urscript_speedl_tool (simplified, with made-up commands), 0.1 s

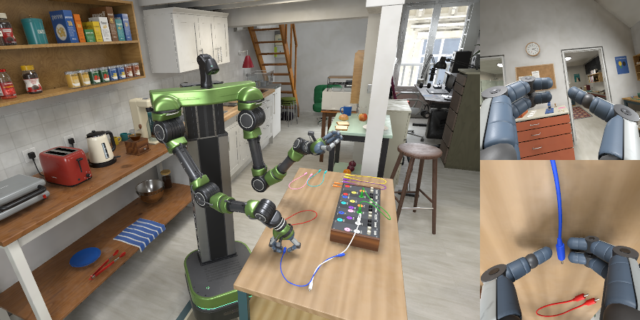R 155 875 1010, 8 99 12, -95 4 30, 21, tips 0 -19 129, 12 18 131, -12 18 131. L 425 427 1209, 73 -50 -47, -43 21 -88, 21, tips 0 20 129, 12 -18 131, -12 -18 131. Base. Camera 877, -2 39 92, 100 5 0

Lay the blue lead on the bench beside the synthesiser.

right: speedl(in_tool([0.001, 0.005, 0.024, 0.00, 0.00, 0.00]), a=5)
right: rq_move(213)
right: set_thumb([0.000, 0.000, 0.000])
right: set_index([0.000, 0.000, 0.000])
right: set_middle([0.000, 0.000, 0.000])
left: speedl(in_tool([0.000, 0.000, 0.000, 0.00, 0.00, 0.00]), a=5)
left: rq_move(212)
left: set_thumb([0.000, 0.000, 0.000])
left: set_index([0.000, 0.000, 0.000])
left: set_middle([0.000, 0.000, 0.000])
set_base([0.000, 0.000, 0.00])
